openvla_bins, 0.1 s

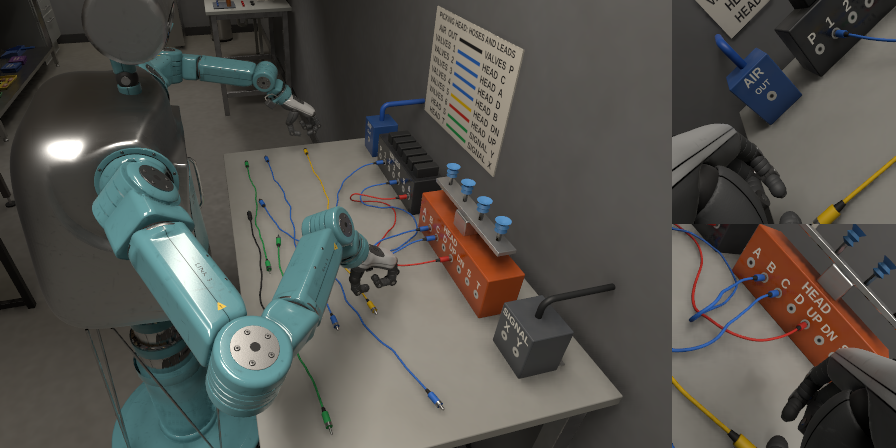R 75 134 926, -1 80 59, 91 -24 33, 8, tips 18 30 106, 18 63 108, 6 44 74. L -102 -279 1477, 0 81 59, -97 14 -19, 8, tips 18 -31 106, 18 -63 108, 6 -44 74. Base. Camera 716, 0 -80 -60

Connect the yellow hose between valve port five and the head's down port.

127 133 136 128 129 128 19 128 129 128 128 128 128 128 128 128 130 138 130 128 127 127 21 128 128 128 128 128 128 128 128 128 128 128 128
